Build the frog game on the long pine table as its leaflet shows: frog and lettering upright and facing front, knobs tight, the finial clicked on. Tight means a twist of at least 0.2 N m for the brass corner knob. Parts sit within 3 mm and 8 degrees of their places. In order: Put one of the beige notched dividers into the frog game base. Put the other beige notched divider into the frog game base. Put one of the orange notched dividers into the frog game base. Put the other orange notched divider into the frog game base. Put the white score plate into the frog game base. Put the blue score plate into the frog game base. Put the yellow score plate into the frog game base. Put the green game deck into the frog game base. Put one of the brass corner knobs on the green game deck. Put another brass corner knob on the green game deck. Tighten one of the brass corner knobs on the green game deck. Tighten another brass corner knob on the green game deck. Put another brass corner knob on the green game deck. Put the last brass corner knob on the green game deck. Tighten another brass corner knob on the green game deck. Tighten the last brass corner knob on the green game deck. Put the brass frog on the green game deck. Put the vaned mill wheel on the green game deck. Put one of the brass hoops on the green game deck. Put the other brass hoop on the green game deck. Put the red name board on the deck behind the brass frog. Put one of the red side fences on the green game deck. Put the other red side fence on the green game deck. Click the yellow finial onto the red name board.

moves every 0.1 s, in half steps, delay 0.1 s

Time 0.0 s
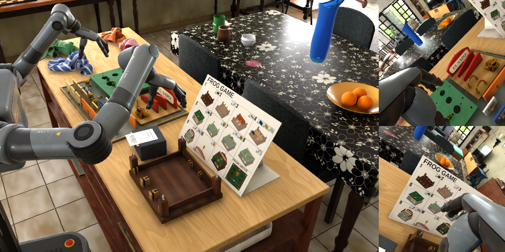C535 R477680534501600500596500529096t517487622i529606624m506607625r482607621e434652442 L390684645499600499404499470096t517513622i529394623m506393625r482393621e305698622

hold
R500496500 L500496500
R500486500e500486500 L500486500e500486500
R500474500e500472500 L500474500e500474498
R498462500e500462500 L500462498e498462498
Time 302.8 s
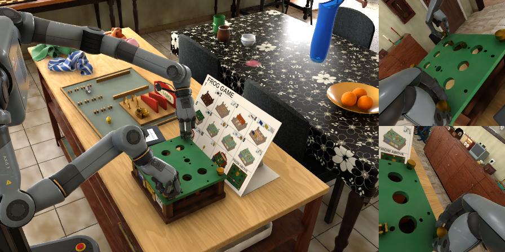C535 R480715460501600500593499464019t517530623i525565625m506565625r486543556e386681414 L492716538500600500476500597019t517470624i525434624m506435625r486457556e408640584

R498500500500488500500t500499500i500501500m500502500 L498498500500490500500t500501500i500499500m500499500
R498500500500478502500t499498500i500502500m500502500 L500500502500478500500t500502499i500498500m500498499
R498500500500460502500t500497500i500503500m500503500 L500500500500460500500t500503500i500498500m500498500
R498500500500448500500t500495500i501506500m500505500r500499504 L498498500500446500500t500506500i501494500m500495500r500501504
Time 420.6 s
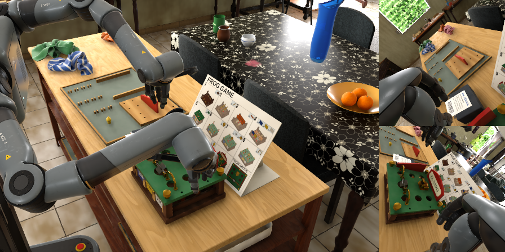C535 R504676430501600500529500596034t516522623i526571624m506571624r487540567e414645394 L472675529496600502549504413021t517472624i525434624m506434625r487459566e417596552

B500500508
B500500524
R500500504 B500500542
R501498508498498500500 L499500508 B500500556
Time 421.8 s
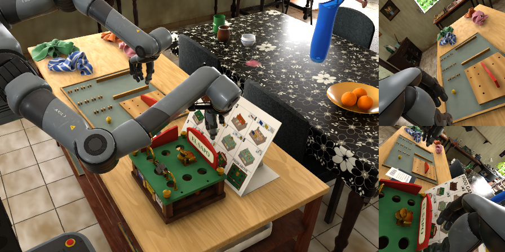C535 R516676488501600500495500600034t516522623i526571624m506571624r487540567e443645424 L454675570496600501574503433021t517472624i525434624m506434625r487459566e395596575

hold
hold
hold
hold
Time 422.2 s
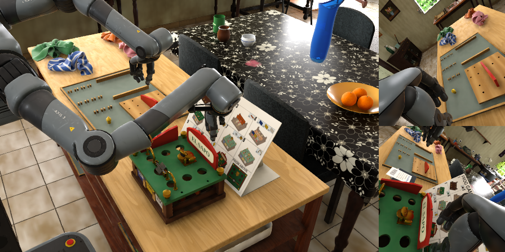C535 R516676486501600500495500600034t516522623i526571624m506571624r487540567e443645423 L455675569496600501574504433021t517472624i525434624m506434625r487459566e395596574

hold
hold
hold
R484504533502508502500t500504500i500496500m500495500 L482502525500514500500e486474523
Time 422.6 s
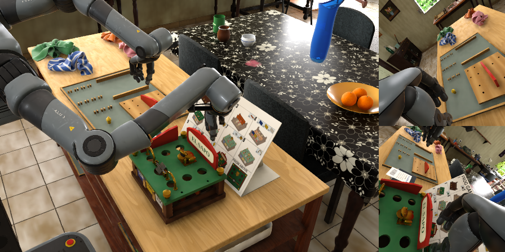C535 R516676486501600500495500600034t516522623i526571624m506571624r487540567e443645423 L455675569496600501574504433021t517472624i525434624m506434625r487459566e395596574

R469510570502514504500 L463504551500526500500e469448540
R458512589502518504500t500504500i500496500 L450504566500532498500e459440549
R452510596502520504500t500503500i500497500m500498500 L447504570498534498500e454448555
R453512598504520504500t501503500i500499500m500498500 L449504568498536500500
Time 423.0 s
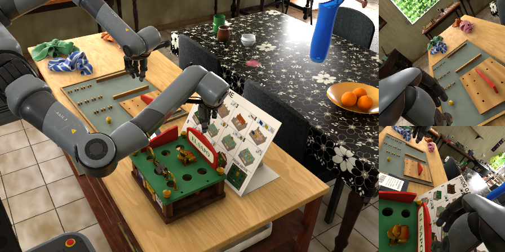C535 R508679505498600502508498600025t517526623i525567624m506567624r487540567e442649425 L445676583497600501557503418021t517472624i525434624m506434625r487459566e386584585

R456514595504520504500t501513497i500494499m500493498r500500498 L450506566500536500500
R458516593504520504500t500501500i500499500m500499500r500500501 L450506566500534500500e440478562
R458514593504520502500t501510497i500494498m500495498r500500499 L450506566500534500500e436480559
R456512595504520502500t500495502i500502501m500503501r500500501 L449506568500534500500e433478551
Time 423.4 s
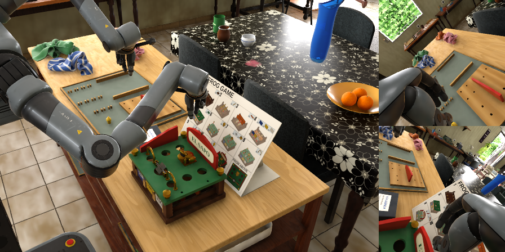C535 R499682526495600505524496597015t517532622i525563624m506563624r487540566e443655432 L435677597497600501532502405021t517472624i525434624m506434625r487459566e373579598

R455512597506520504500m500503501 L449506568500534498500e431480545
R454514595504522504500 L449506568500536498500e423490549
R456514595504522504500 L451506568500536500500e410510560
R458512593504520504500 L451506568500534500500e400528563
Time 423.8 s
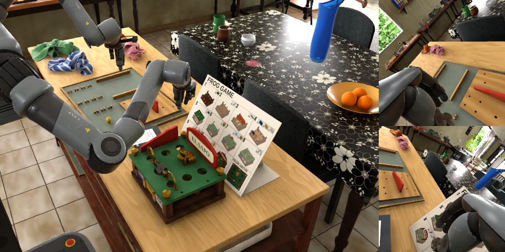C535 R489684547493599509539494592020t517529624i525565625m506565624r487540567e443661444 L424678612498600501505502400021t517472624i525434624m506434625r487459566e356577610

R456514595504520504500 L449508570500534500500e390540560
R456514595504520502500 L449506568498534498500e385540546
R456514595504520504500 L449506568498534498500e382544534
R456514593504520504500 L450506566500534498500e383546522
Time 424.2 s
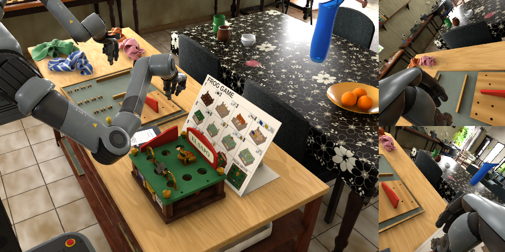C535 R480688569492599513553493585021t517529624i525565625m506566624r487540567e442666460 L413680627498600500479500402021t517472624i525434624m506434625r487459566e331586621

R456514593504522504500 L448506566502534498500e386542508
R456514593504522504500 L449506568500536500500e393534495
R456516595504520502500 L449504570500536500500e407526486
R458516595504520502500 L449504570500534498500
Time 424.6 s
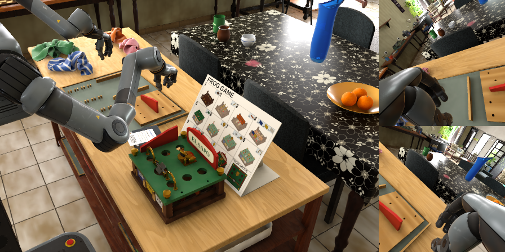C535 R472690588491598517564492576021t517529624i525565625m506566624r487540567e439668473 L403681640499600500456500410021t517472624i525434624m506434625r487459566e313592621

R456514595504520504500 L452506565500534498500
R456514593504520504500e481476579 L465514547500526500500
R456516593504522504500e497456574 L478520528500516500500
R462518591504522504500e495446579 L491514513
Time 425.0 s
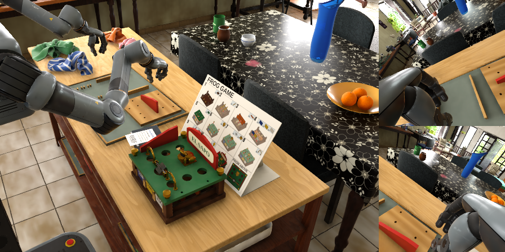C535 R460693612491597522577493564021t517529624i525565625m506566624r487540567e434663497 L394684653499600500437500423021t517472624i525434624m506434625r487459566e299595618

R466516587504520504500e475454580
R474518564504514502500e464472563 L500500500
R483522537502510502500e469486538
R493516515
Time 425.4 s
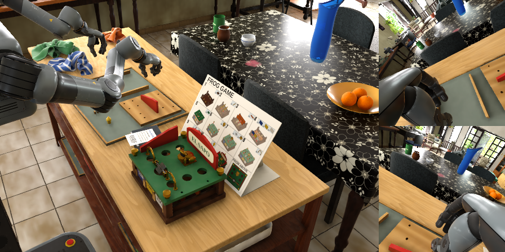C535 R454697627492597525583493555021t517529624i525565625m506566624r487540567e429656509 L393685654500600500436500423021t517472624i525434624m506434625r487459566e298595618

hold
hold
hold
hold
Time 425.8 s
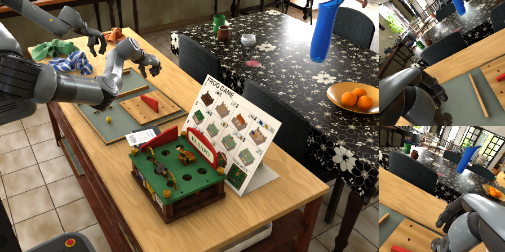C535 R454698627492596525584493554021t517529624i525565625m506566624r487540567e427655511 L394685653499600500436500423021t517472624i525434624m506434625r487459566e299595618

hold
R500504500 L500504500
R500516498e500518498 L500516498e498518500
R500532498e502536498 L500532498e498536500
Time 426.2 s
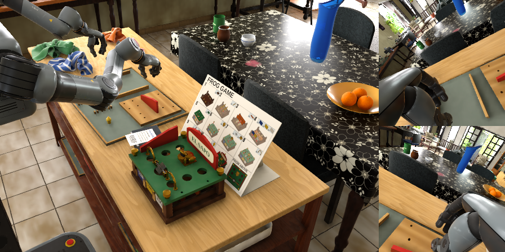C535 R454700627492596525584493554021t517529624i525565625m506566624r487540567e427657511 L393687653500600500436500423021t517472624i525434624m506434625r487459566e299596618

R502546500e500544500 L500544500e500544500
R502552502e498544500 L502550502e504546502
R500550500e498544500 L500550500e502546502
R500544500e498542500 L500544500e500544500
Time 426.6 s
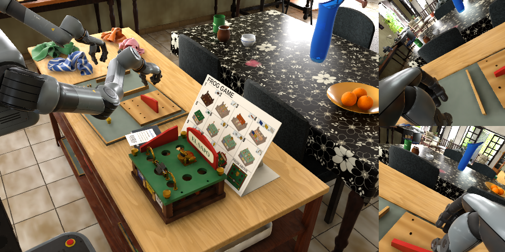C535 R454711628492596525584493554021t517529624i525565625m506566624r487540567e427667511 L393698653499600500436500423021t517472624i525434624m506434625r487459566e299607618

R498538500e500540500 L500538500e500540500
R500532498e502540498 L500534498e498538498
R500522498e504534498 L500522498e494534496
R500508500 L500508500
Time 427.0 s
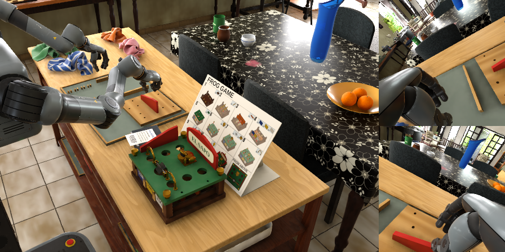C535 R454718627492596525584493554021t517529624i525565625m506566624r487540567e427675511 L394705653500600500436500423021t517472624i525434624m506434625r487459566e298615618

hold
hold
hold
hold
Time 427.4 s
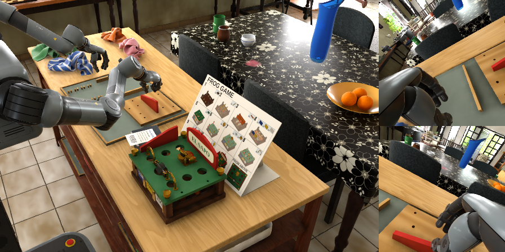C535 R454718628492596525584493554021t517529624i525565625m506566624r487540567e427675511 L393705653500600500436500423021t517472624i525434624m506434625r487459566e298615618

R498514500502498500500
R496528498
R496534498500498500500
R496534500
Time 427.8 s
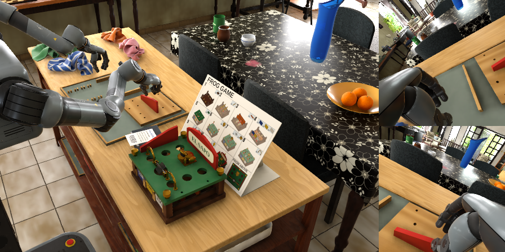C535 R453722628491596526583493555021t517529624i525565625m506566624r487540567e427676511 L393705653500600500436500423021t517472624i525434624m506434625r487459566e298615618

R498536500e498500500
R498536500e504496502
R502532500e498496502
R502528498e498498502
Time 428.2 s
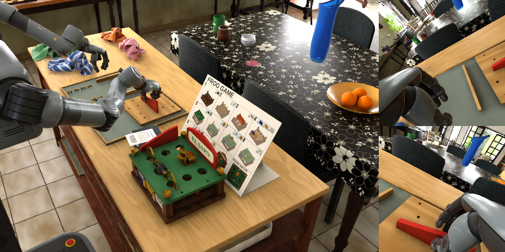C535 R453731628491596526583493555021t517529624i525565625m506566624r487540567e426677512 L393705654500600500436500423021t517472624i525434624m506434625r487459566e298615618

R498516498e500498502
R500510498500500500500
R500510500
Rr500500502
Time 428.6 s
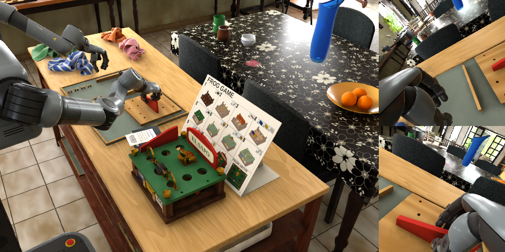C535 R453732628492596526583492556021t517529624i525565625m506566624r487540566e426676512 L393705653500600500436500423021t517472624i525434624m506434625r487459566e298615618

hold
Rt500504500i500496500m500497500
Rt500506500i499494500m500495500r500500501
Rm500495500
Rt500506500i499494500m500495500
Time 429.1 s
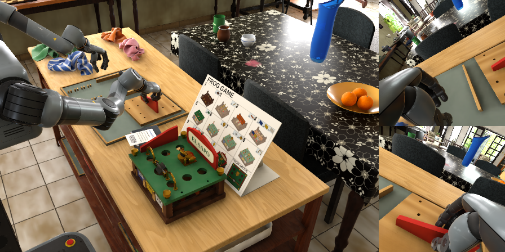C535 R453732628493596525583492556013t517532624i525561625m506562625r487540566e426676512 L393705653500600500436500423021t517472624i525434624m506434625r487459566e298615618

Rt500505500i499494500m500495500
Rt500500499i499494500m500495500
Ri500499499m500497500
Rt500510497i500494497m500497498
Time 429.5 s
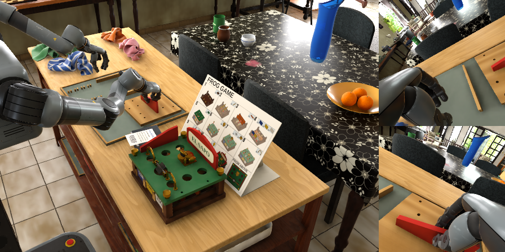C535 R453732628493596525583492556008t517534624i524558626m506558625r487541565e426676512 L393705653500600500436500423021t517472624i525434624m506434625r487459566e298615618

Rt501518495i499491497m500495497r500500498
Rt502523492i499488496m500492495r500500497
Rr500500497
Rr500500497
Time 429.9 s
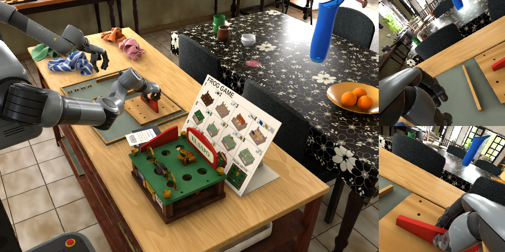C535 R453732628492596525583492556005t516536624i524557625m506557624r487541563e426676512 L393705653500600500436500423021t517472624i525434624m506434625r487459566e298615618

Rr500500497
hold
Ri499488495r500501497
R500504498
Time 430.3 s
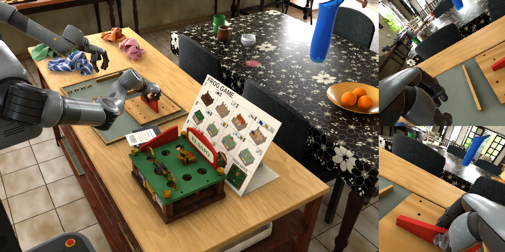C535 R453732628492596526583492556005t516536623i524557625m506557624r487541560e426676512 L393705653500600500436500423021t517472624i525434624m506434625r487459566e298615618

R500490498
R500470500r500501498
R500442500t503515496i499491497m500494498
R500420498 L500498498
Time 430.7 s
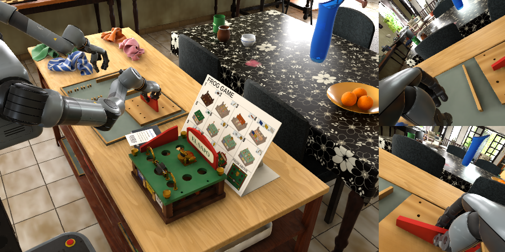C535 R453728628492596526583492555005t516536623i524557625m506557624r487542557e428675511 L394705654499600500436500423021t517472624i525434624m506434625r487459566e298615618

R500404498t503516495m500494497e530474496
R500396498t503518494i499489496m500493497e530468498
R504396494500498500500t503520493i499488495m500492496e530470496
R507398485500494500500t503520492i499487495m500491496
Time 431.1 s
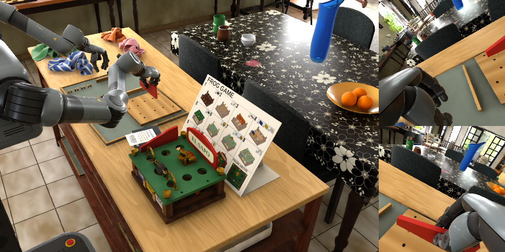C535 R453706627492596526583492555005t517536624i524557625m506558624r486543556e435670509 L394705653500600500436500423021t517472624i525434624m506434625r487459566e298615618

R513408463500488500500
R520418440500484500500
R529438422498478500500
R532454414498474500500e551500420
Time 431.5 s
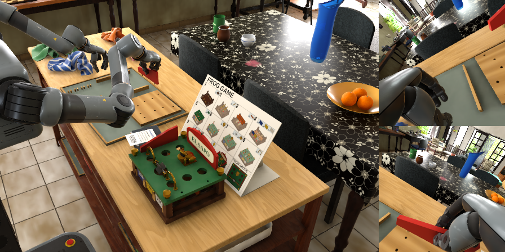C535 R456687617490596526577491563005t517536624i524557625m506557624r486543556e444668499 L393705654500600500436500423021t517472624i525434624m506434625r487459566e298615618

R534468407500472502500
R535478403498472502500
R535486401498472500500
R535492399500470500500
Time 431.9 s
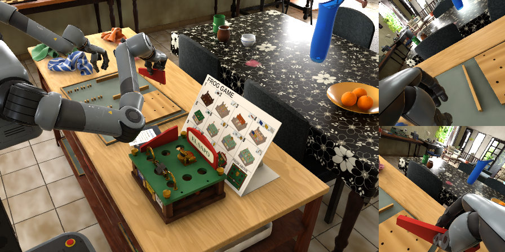C535 R463681599486596523565491576005t517536624i524557625m506557624r486543556e451669484 L394705653500600500436500423021t517472624i525434624m506434625r487459566e298615618

R535496399500470502500
R537498401498470502500
R537500401498470500500
R537502399500472500500
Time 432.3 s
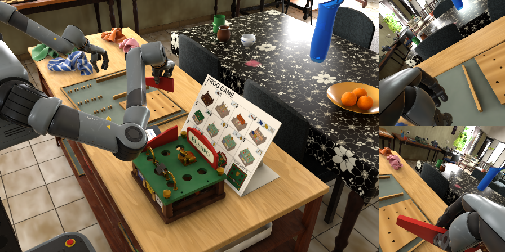C535 R471679574481596519544491589005t517536624i524557625m506557624r486543556e454669458 L394705653500600500436500423021t517472624i525434624m506434625r487459566e298615618

R535502399500472502500
R535500401498470502500
R537500401498470502500
R537502401500470502500
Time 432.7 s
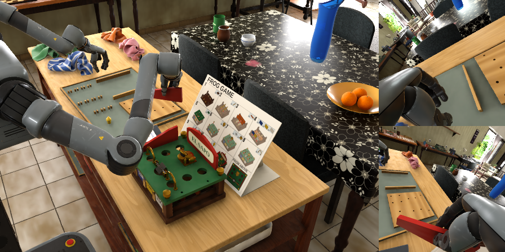C535 R478679552478597514523491597005t517536624i524557625m506557624r486543556e452666443 L394705653500600500436500423021t517472624i525434624m506434625r487459566e298615618

R537502401500472500500
R537500401498472500500
R537502399498470502500
R537502399500470502500
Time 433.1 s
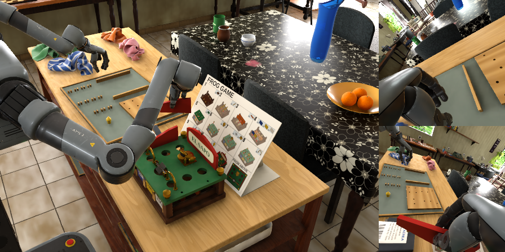C535 R486680530476597508502492600005t517536624i524557625m506557624r486543556e449664433 L394705653500600500436500423021t517472624i525434624m506434625r487459566e298615618

R537502401500472502500e496478476
R537500401498472500500
R537502399498472500500
R537502399498470502500
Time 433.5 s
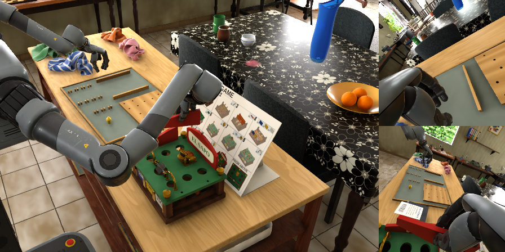C535 R494680508475597503480492598005t517536624i524557625m506557624r486543556e449659428 L394705653500600500436500423021t517472624i525434624m506434625r487459566e298615618

R535506403498472502500
R534514407500472500500e507464491
R530526416500474500500e509452489
R527538424498480500500e508464495
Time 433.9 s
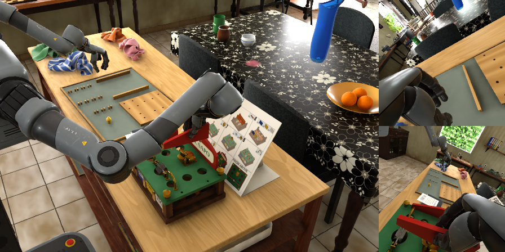C535 R500681490475597498461492592005t517536624i524557625m506557624r486543556e449655427 L394705653499600500436500423021t517472624i525434624m506434625r487459566e298615618

R522552440498484500500e506484504
R517560455498488500500e505500508
R510566471498492500500
R505566484500494500500
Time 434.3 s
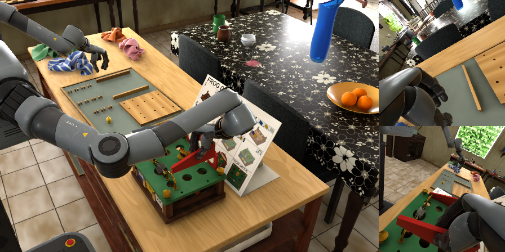C535 R505692476475597494450492586005t517536624i524557625m506557624r486543556e451651427 L394705653500600500436500423021t517472624i525434624m506434625r487459566e298615618

R502556494
R500546498t503517494i499489496m500493496
R500526498t503514495i499490496m500494497
hold
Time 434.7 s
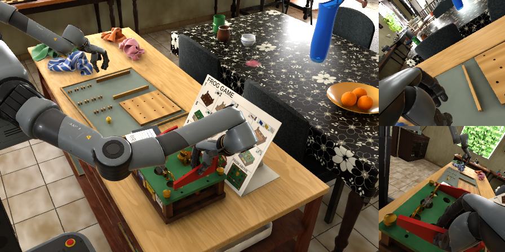C535 R505705473475597494447492585005t517536624i524557625m506557624r486543556e451655430 L394705653500600500436500423021t517472624i525434624m506434625r487459566e298615618

hold
hold
hold
R500504502494502496500
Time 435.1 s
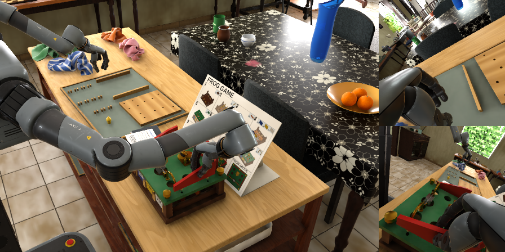C535 R505706473475597493448492585005t517536624i524557625m506557624r486543556e451656430 L394705653500600500436500423021t517472624i525434624m506434625r487459566e298615618

R500510504490504495500
R500508502
hold
R500500500500500498500
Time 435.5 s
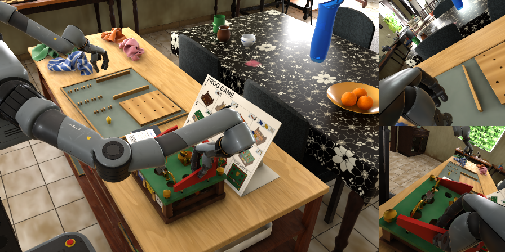C535 R506707474477597489449497586005t517536624i524557625m506557624r486543556e450656429 L394705653500600500436500423021t517472624i525434624m506434625r487459566e298615618

hold
R500500498500500500500
hold
hold
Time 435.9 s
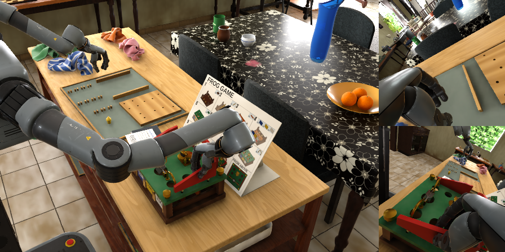C535 R506707473478597489449498586005t517536624i524557625m506557624r486543556e450656429 L394705653500600500436500423021t517472624i525434624m506434625r487459566e298615618

R500500500500500502500
R498502500
R498506500
R500508498
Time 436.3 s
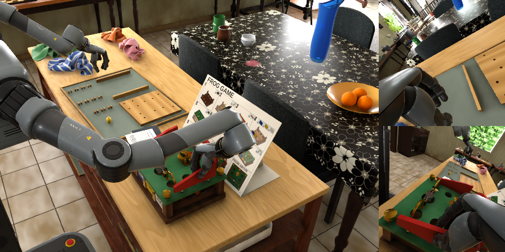C535 R506708473477597489449497586005t517536624i524557625m506557624r486543556e450656429 L394705653500600500436500423021t517472624i525434624m506434625r487459566e298615618

R500508498
R500508500
hold
hold
